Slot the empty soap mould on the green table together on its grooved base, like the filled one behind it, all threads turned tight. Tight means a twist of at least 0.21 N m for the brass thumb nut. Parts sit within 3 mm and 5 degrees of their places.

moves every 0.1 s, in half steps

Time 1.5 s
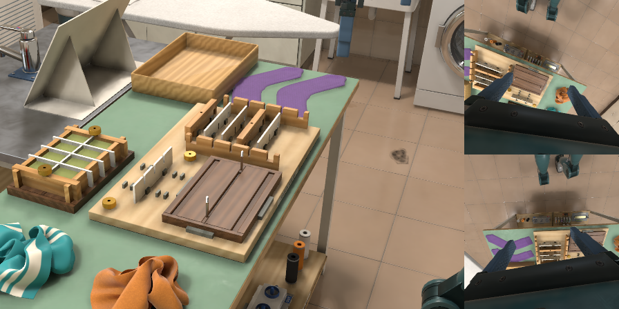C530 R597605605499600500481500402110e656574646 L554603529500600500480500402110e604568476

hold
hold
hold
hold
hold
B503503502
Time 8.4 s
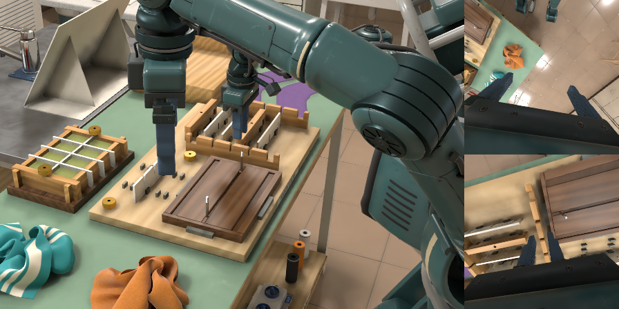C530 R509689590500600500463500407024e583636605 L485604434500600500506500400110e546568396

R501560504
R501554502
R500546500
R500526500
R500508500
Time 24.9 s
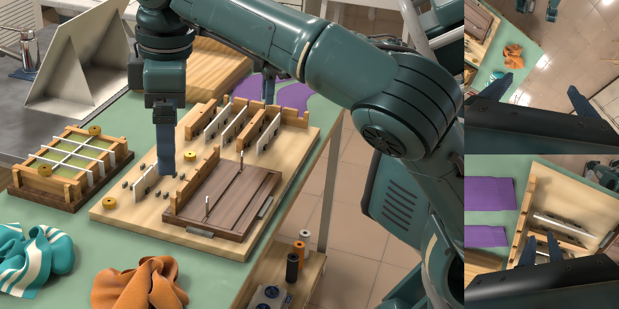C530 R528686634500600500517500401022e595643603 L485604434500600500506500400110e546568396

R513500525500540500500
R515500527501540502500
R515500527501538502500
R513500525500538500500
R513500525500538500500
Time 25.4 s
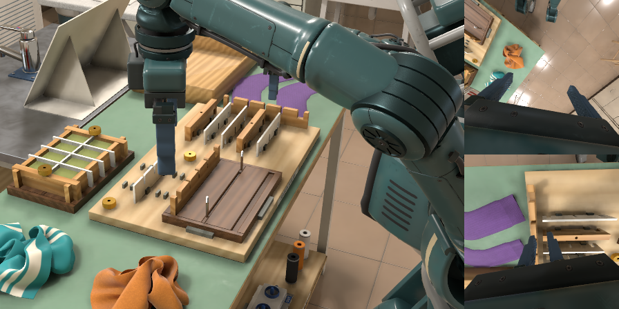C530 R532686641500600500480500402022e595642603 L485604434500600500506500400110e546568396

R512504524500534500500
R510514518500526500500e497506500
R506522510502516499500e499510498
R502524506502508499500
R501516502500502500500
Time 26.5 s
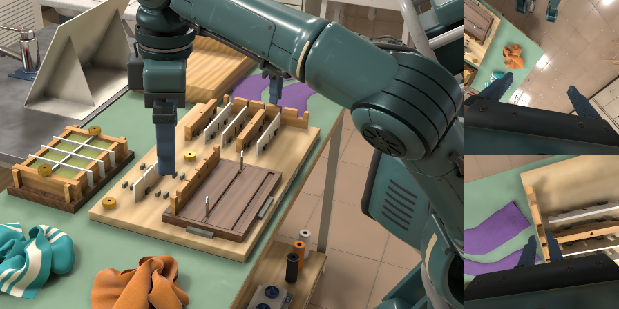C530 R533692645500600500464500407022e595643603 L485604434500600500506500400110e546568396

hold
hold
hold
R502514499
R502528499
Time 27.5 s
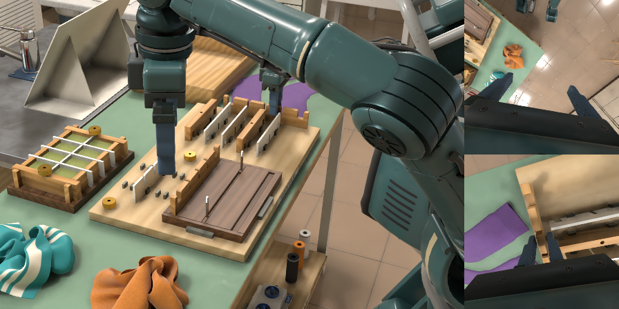C530 R534700644500600500464500407022e596644602 L485604434500600500506500400110e546568396

R500500500500500500478
hold
hold
hold
hold
hold
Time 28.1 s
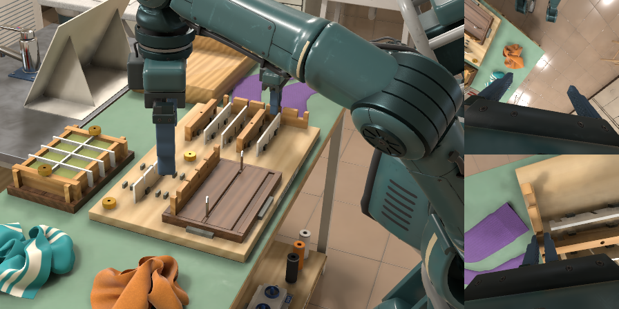C530 R534700644500600500464500407011e596644602 L485604434500600500506500400110e546568396

R500468500
R499436498e498496501
R499410496500496500500e494494502
R498404491500490500500e490492503
R496430483502478499500
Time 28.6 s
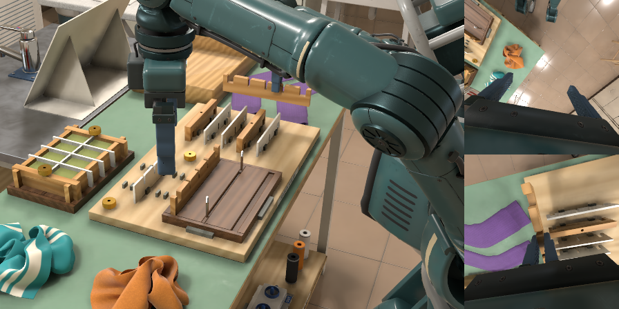C530 R533681643500600500469500405011e595643603 L485604434500600500506500400110e546568396

R494468474502466499500
R494494471499462498500
R495500470497462500500
R495500470500462500500
R495500470500462500500
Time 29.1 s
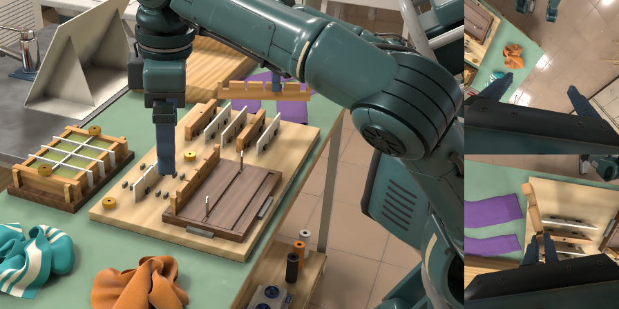C530 R532679635500600501504501400011e597642603 L485604434500600500506500400110e546568396

R494500468498462501500
R495500470498462501500e513486500
R494500471500460500500e511480501
R494500468500460500500
R493498470500462500500
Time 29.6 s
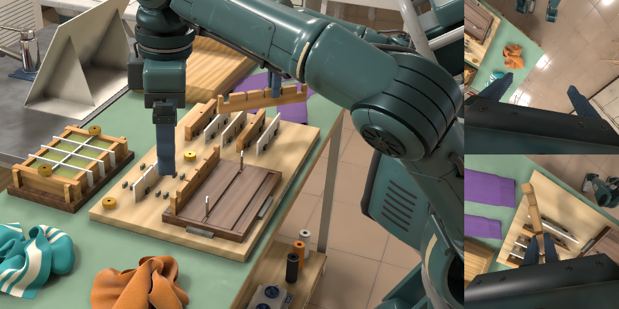C530 R530679627500600500539500408011e600640602 L485604434500600500506500400110e546568396

R495500470499462498500
R495500470499462498500
R495500470498462501500
R495500470498462501500
R495500470500462500500e502504499
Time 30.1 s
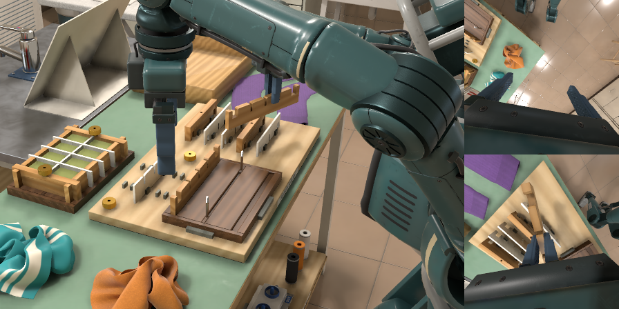C530 R529679619500600500569500428011e601639602 L485604434500600500506500400110e546568396

R494498471500462500500e497504500
R494498471500462500500e500500500
R495500470500462500500
R495500470500462500500
R495500470497462500500
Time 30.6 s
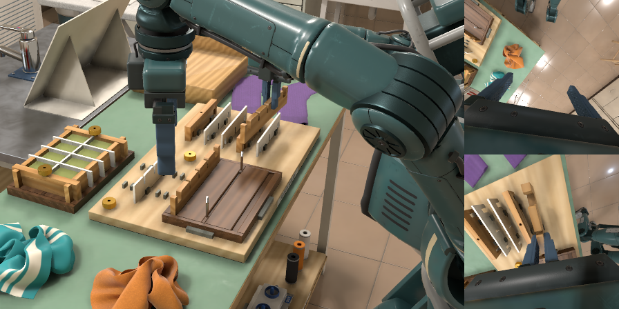C530 R528679611500600501590500457011e601639602 L485604434500600500506500400110e546568396

R494500468497462500500e493504501
R493500470500462500500
R494498471500462500500
R495498470500462500500
R495500470500462500500
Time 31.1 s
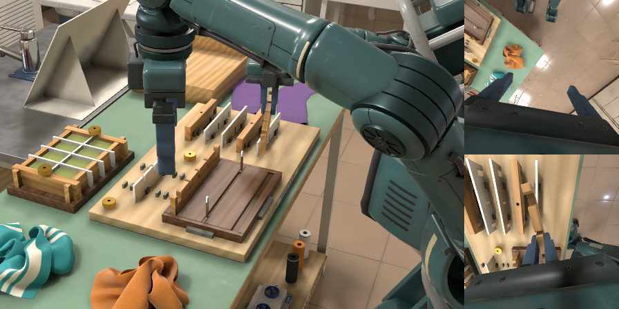C530 R526679603500600500599500488011e600639602 L485604434500600500506500400110e546568396

R495500470500460500500
R494500468498462501500
R494500468498462501500e493504501
R495500470499462498500
R494498471499462498500
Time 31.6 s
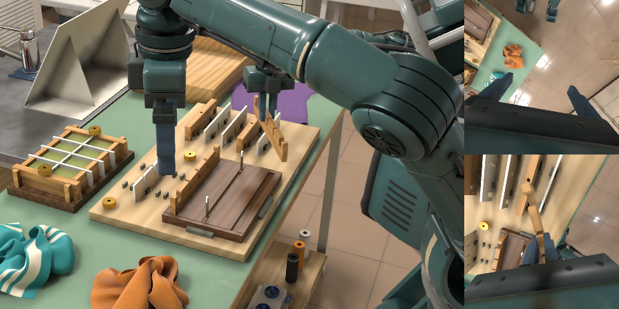C530 R525679594501600500596499528011e598639603 L485604434500600500506500400110e546568396

R494500471500462500500
R495500470500462500500
R495500470500460500500
R495500470498460501500
R495500470498462501500
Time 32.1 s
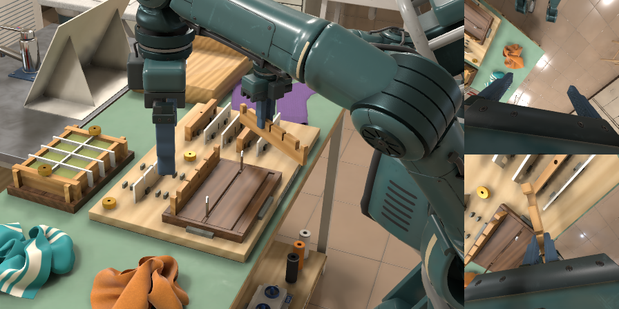C530 R523679586500600500580500560011e596637603 L485604434500600500506500400110e546568396

R495498470500462500500e486502502
R493498470500462500500
R493500470499462498500
R495502470499462498500
R495500470500462500500
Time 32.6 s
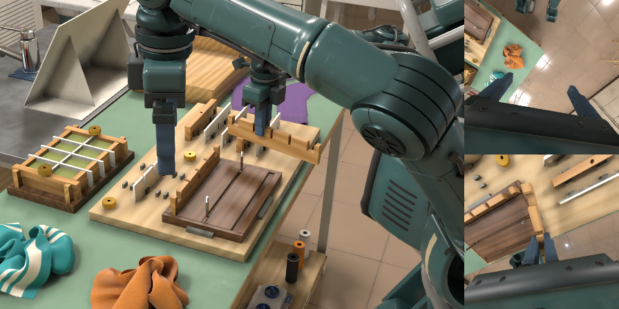C530 R522679578500600500553500585011e592636604 L485604434500600500506500400110e546568396

R495498470500462500500
R495498470500462500500
R495500470499462498500
R495500470497462500500
R494500471498462501500
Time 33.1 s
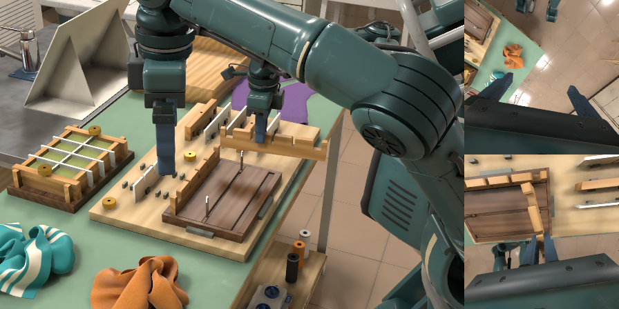C530 R521679570500600500520500598011e587634605 L485604434500600500506500400110e546568396

R494500471500462500500
R495500470500462500500
R495498470500462500500
R495498470500462500500
R494500468500460500500
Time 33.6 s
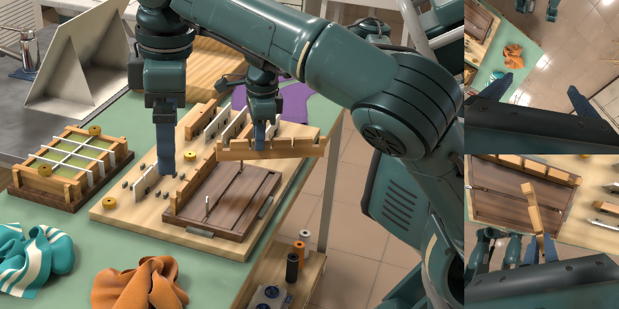C530 R519679562500600500484500599011e581631605 L485604434500600500506500400110e546568396

R493500470500462500500
R494500471499462498500
R497500471499462498500
R495500470500462500500
R495498470498462501500
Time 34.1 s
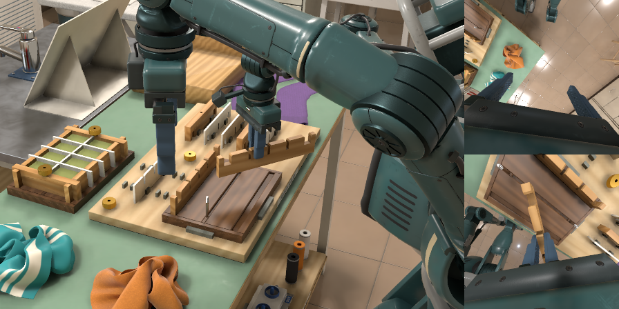C530 R518679554500600500450500587011e573629604 L485604434500600500506500400110e546568396

R494498471498462501500
R494500471500462500500
R495500470500462500500
R494500468500462500500
R495500470500462500500e468484493 Le502500499
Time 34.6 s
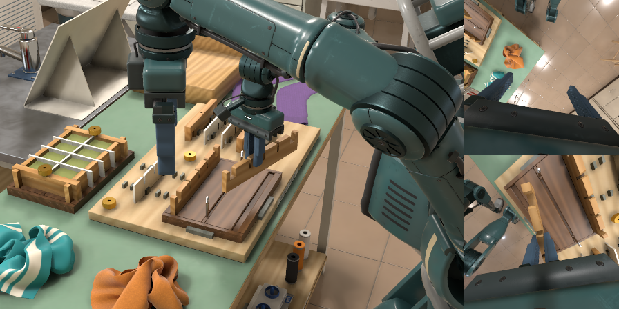C530 R516679546500600500423500563011e566627603 L485604434500600500506500400110e546568396

R495502470499462498500
R494508471500462500500
R495522473500464500500
R497544481500474500500
R499560490499486498500
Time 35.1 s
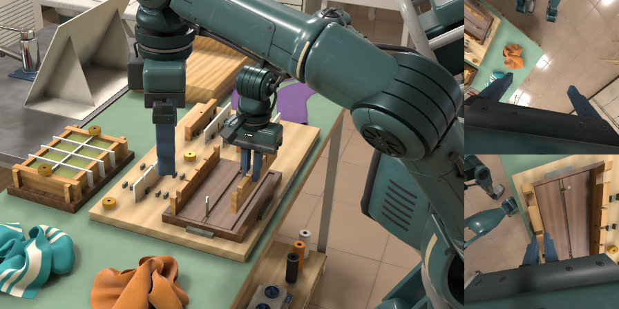C530 R515686539500600500407500538011e558625601 L485604434500600500506500400110e546568396

R500550497
R500530500
R500512500
hold
hold
R502504499
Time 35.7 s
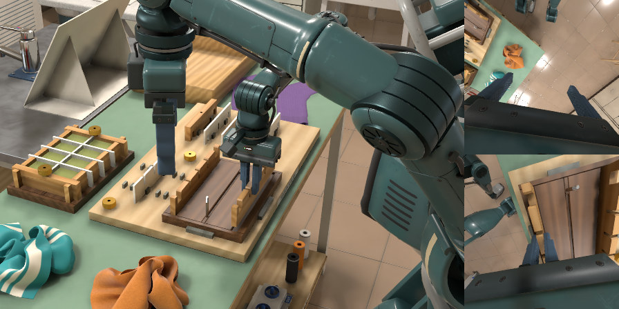C530 R515692539501600500407501537011e557627600 L485604434500600500506500400110e546568396

R500506500
R500506500
hold
hold
hold
R500500500501500502500
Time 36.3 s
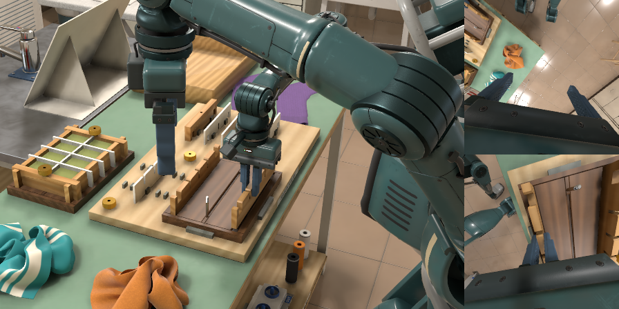C530 R515693539501600500407501537011e557627600 L485604434500600500506500400110e546568396

R499504498500498503500
R500510500
R500512500498500501500
R500512500
R500510500
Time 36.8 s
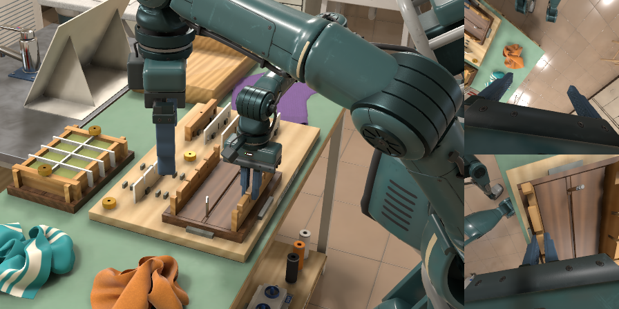C530 R515696539499600499407499536011e557628600 L485604434500600500506500400110e546568396

R500508500
R499508498
hold
R500508500
hold
hold
R500506500
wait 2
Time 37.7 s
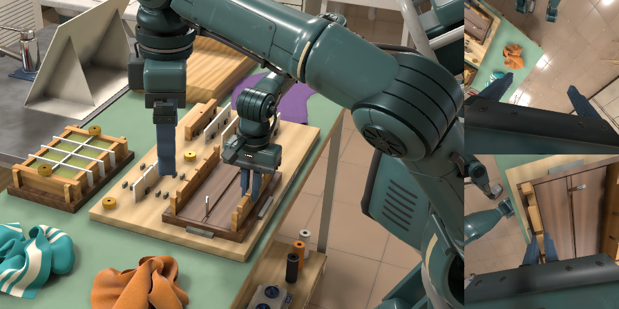C530 R515696539499600500407499536011e557628600 L485604434500600500506500400110e546568396

R500500500500500500511
hold
hold
R500500500
R500486500
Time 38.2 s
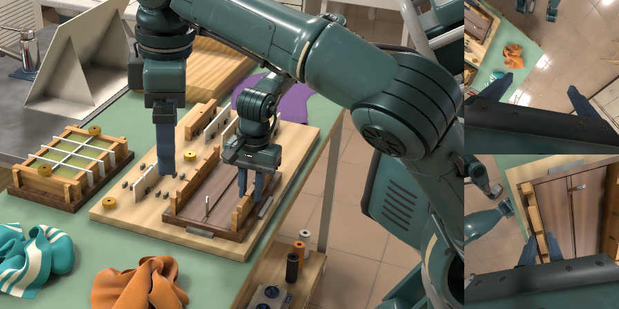C530 R515696539499600500407499536022e557628600 L485604434500600500506500400110e546568396

R500462500
R482452507500500500495
R453458519
R425472529
R407488536
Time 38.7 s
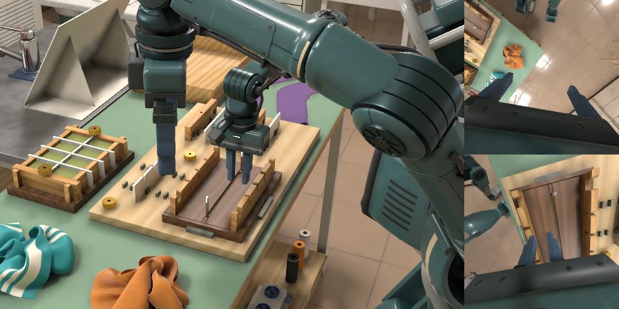C530 R506686542499600499407499536022e555626600 L485604434500600500506500400110e546568396

R400498540
R400502540e455488478
R400502540502500499500
R399500541
R400502540
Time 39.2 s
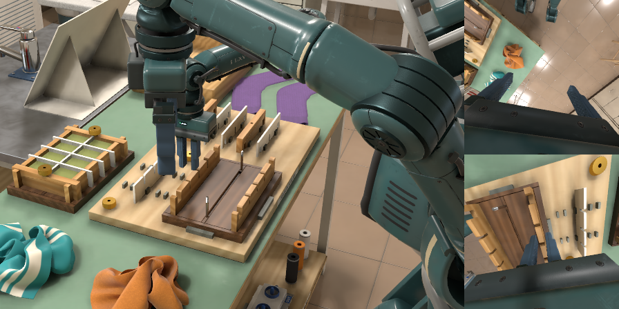C530 R479686553501600499407501536017e542623593 L485604434500600500506500400110e547568396

R400502540
R412506535
R433516525
R459522516
R482524507
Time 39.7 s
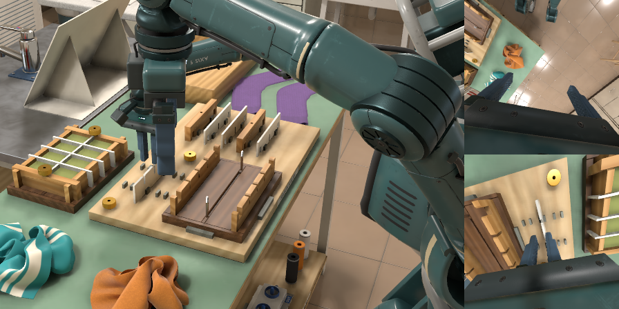C530 R459689561501600499407501536017e530625584 L485604434500600500506500400110e546568396

R497522503
R502516499
R500508500
R500504500
hold
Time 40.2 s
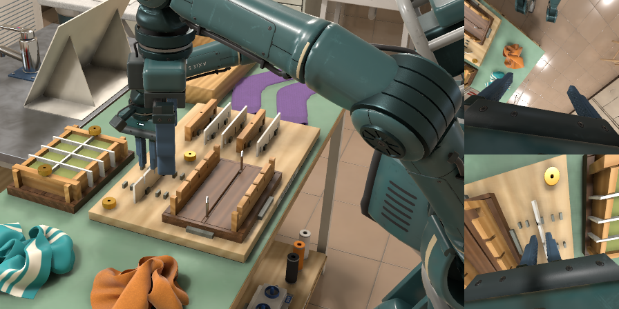C530 R459692561500600500407500536017e529626583 L485604434500600500506500400110e546568396

hold
hold
R500514503
R500530503500502500500
R500536500
R500532500
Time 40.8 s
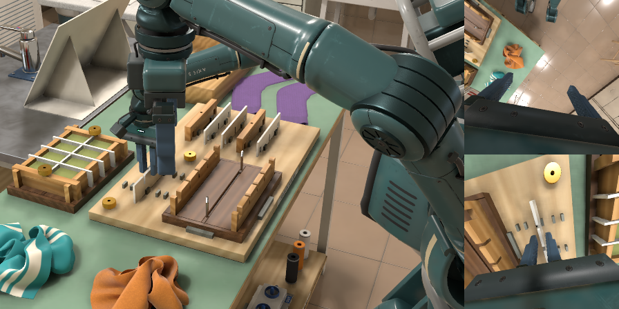C530 R459697561500600500407500537017e529628583 L485604434500600500506500400110e546568396

R500520500
hold
hold
R500500500500500500483
hold
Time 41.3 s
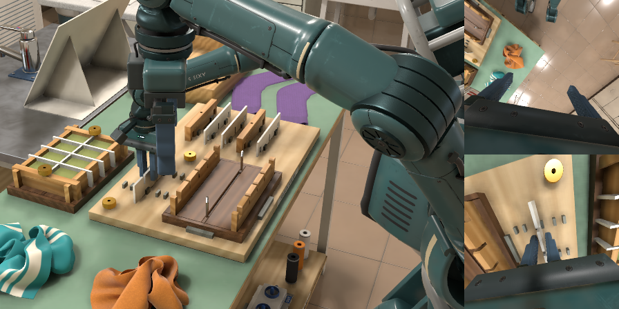C530 R459700561500600500407500537011e529629583 L485604434500600500506500400110e546568396

hold
hold
hold
hold
R500474500
R501446502e507472505
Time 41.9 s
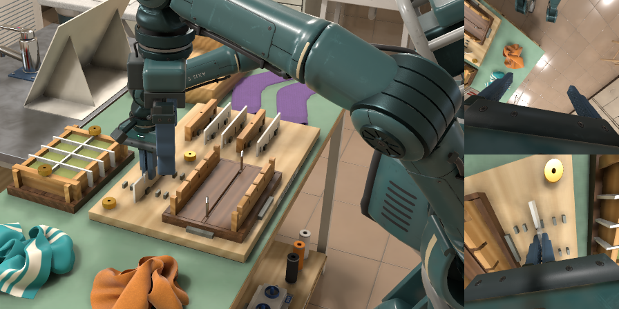C530 R459698561500600500407500537004e529629583 L485604434500600500506500400110e546568396

R506420498
R515408493
R534410487
R553422482
R573442475
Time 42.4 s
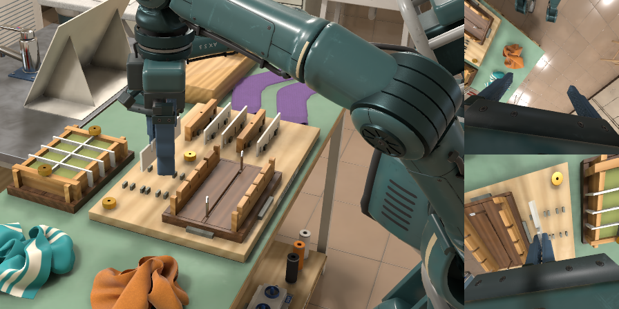C530 R466676559500600500407500537004e535620588 L485604434500600500506500400110e546568396

R585464470
R592484467
R595496464
R597506466
R591518468
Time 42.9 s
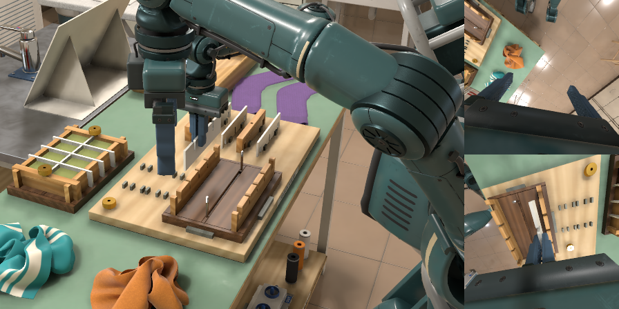C530 R490671550499600500407499537004e549621596 L485604434500600500506500400110e546568396

R566550476
R538578486e518512509
R518582493e507512505
R505564496
R502546499
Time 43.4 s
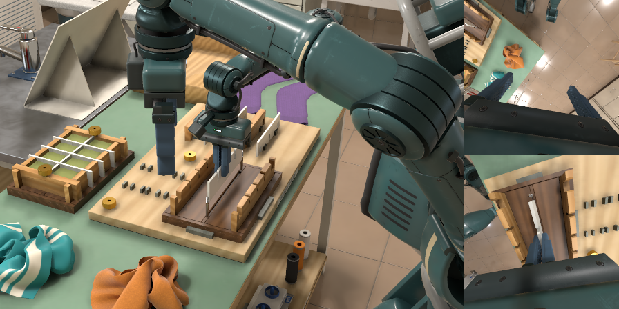C530 R500687547500600500407500537004e553625599 L485604434500600500506500400110e546568396

R500530500
R500518500
R500512500
hold
hold
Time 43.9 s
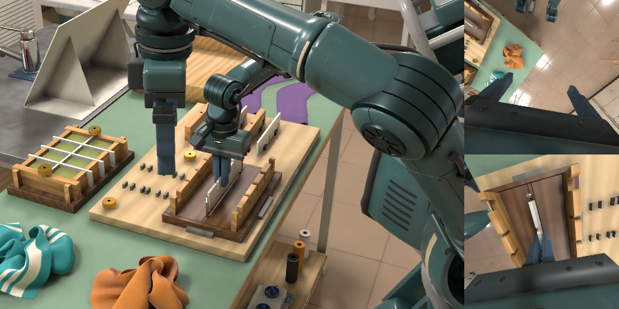C530 R500693546500600500407500537004e552626599 L485604434500600500506500400110e546568396

hold
R500502500
R500506500501498502500
R501512502
R500514500
R500514500
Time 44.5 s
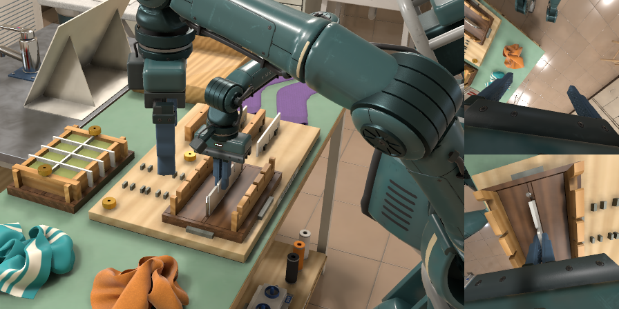C530 R500695547500600500407500536004e552627598 L485604434500600500506500400110e546568396

R500512500
R500512500
R500510500
R500512500
R501510502
hold
R501508502
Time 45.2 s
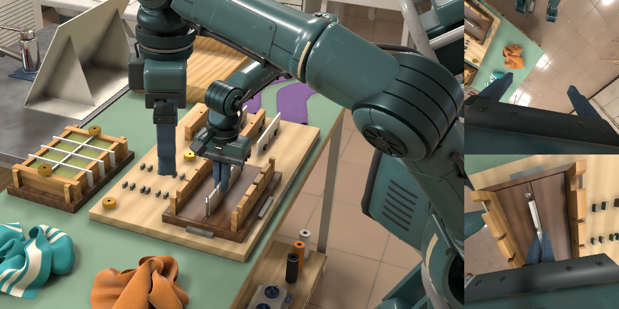C530 R500696546499600500407499536004e552627598 L485604434500600500506500400110e546568396

hold
R500508500
hold
hold
R500500500500500500511
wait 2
R500500500
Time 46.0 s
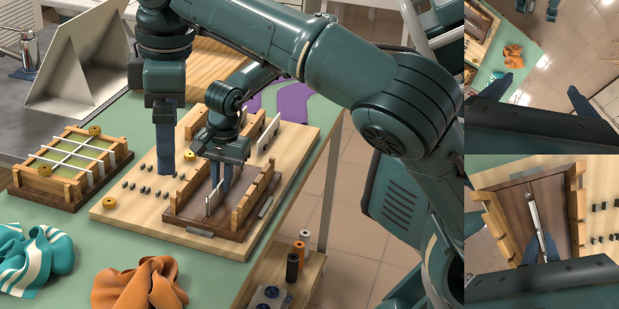C530 R500697546499600500407499536015e552627598 L485604434500600500506500400110e546568396

R500486500
R500462503
R501448523
R505452559500500500503
R507468589
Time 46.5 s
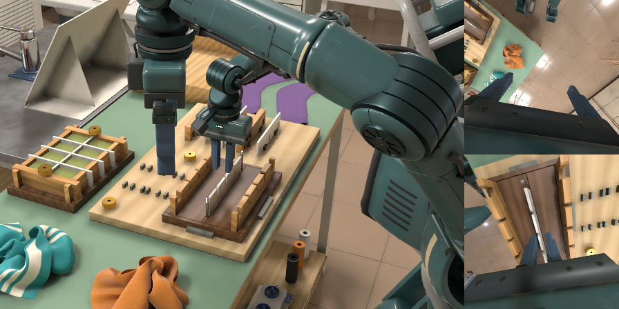C530 R500686555499600500407499536018e558626601 L485604434500600500506500400110e546568396

R507488604
R506498610
R506502610
R506500610
R508500611
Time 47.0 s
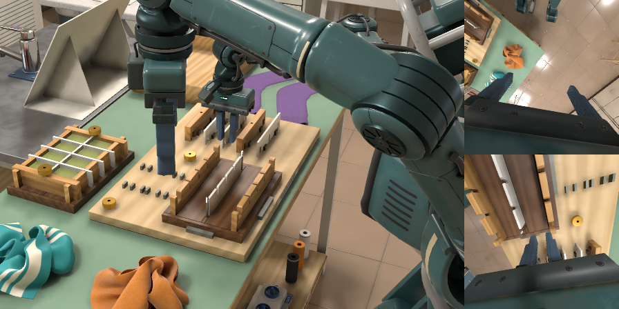C530 R502686584499600500407499536018e574630604 L485604434500600500506500400110e546568396

R508500611500500497500
R508502611
R508502611
R506500610
R506510594
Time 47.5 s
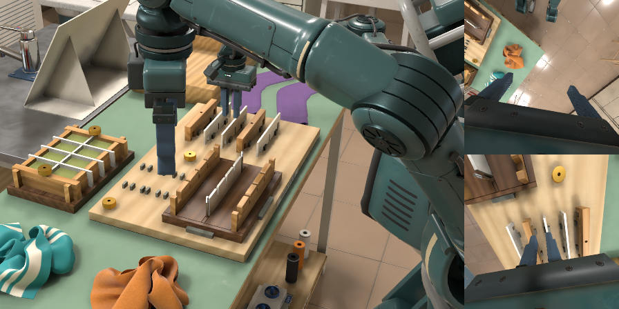C530 R504686614501600499407501536018e578630605 L485604434500600500506500400110e546568396

R504526567
R502534540
R500530516
R498520501
R499514498
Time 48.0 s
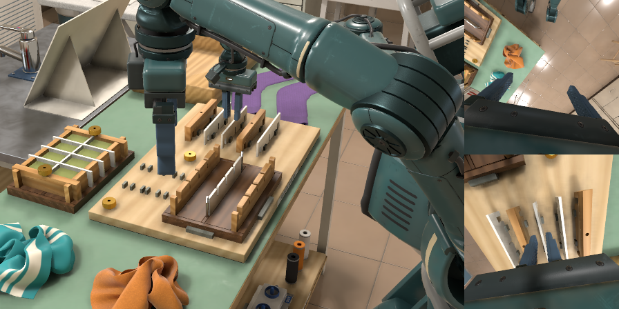C530 R505693621501600500407501536018e577630605 L485604434500600500506500400110e546568396

R500510500
hold
hold
hold
R500514500498502501500
R500528500
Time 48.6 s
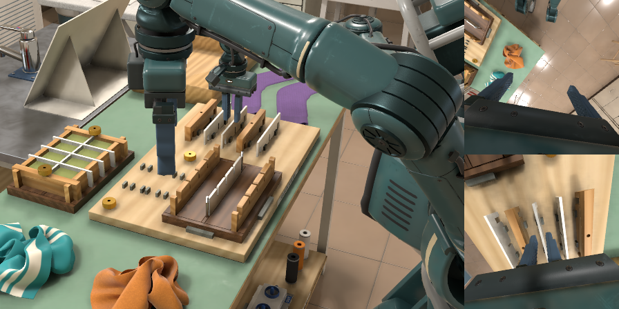C530 R505695621500600500407500537018e577630605 L485604434500600500506500400110e546568396

R500536500
R499532498
R500520500
hold
hold
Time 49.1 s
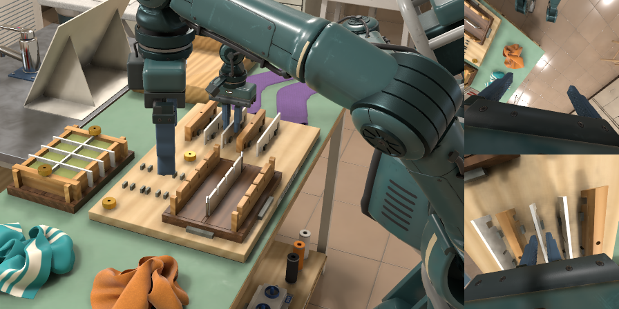C530 R505701621500600499407500537018e576631605 L485604434500600500506500400110e546568396

R500498500501500502482
hold
hold
hold
hold
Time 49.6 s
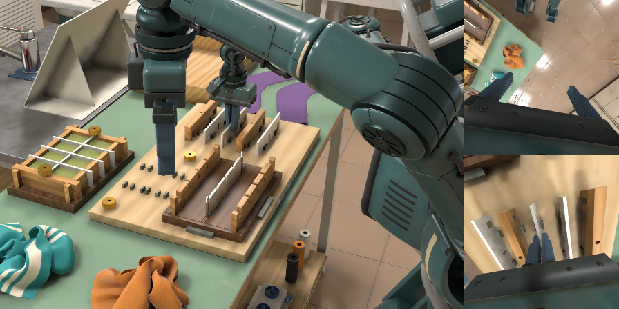C530 R505701621499600500407500537004e576630605 L485604434500600500506500400110e546568396

hold
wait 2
R500470500
R500438497
R498414486500494500500
R498406473499484498500
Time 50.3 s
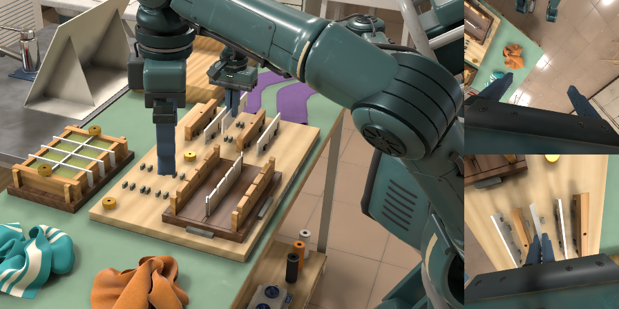C530 R504687619499600500406499534004e578630605 L485604434500600500506500400110e546568396

R498422454500474497500
R498452439502466499500
R499476430500462500500
R498492429497462500500
R498500429499462498500
